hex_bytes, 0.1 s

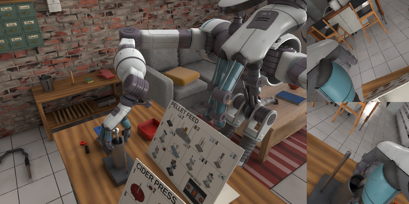R -171 628 740, 0 100 0, -85 0 -53, 50, tips 21 22 153, 34 92 155, 9 92 154. L 150 217 368, 0 100 0, 76 0 65, 119, tips 21 14 152, 30 -130 154, 6 -130 154. Base. Camera 793, -2 51 86, 100 3 0

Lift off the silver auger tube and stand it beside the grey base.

8018007D6800800800B5A8008008007FD7EF7FD8087EE805800800800800800800000800800800800800800800800800800800800
